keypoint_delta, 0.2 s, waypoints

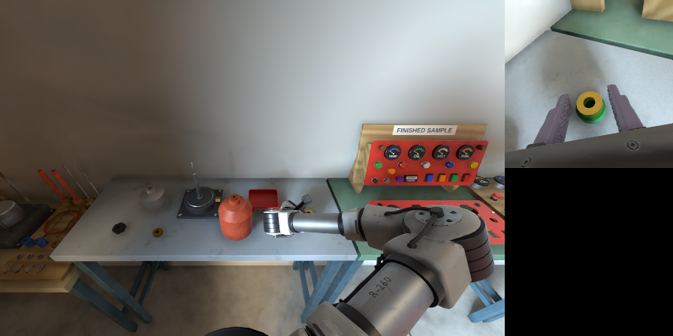R 213 598 480, 66 50 56, 65 -1 -76, 47. Base. Camera 1474, 0 63 78, 100 0 0

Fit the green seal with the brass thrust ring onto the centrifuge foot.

R499506500 B500500500
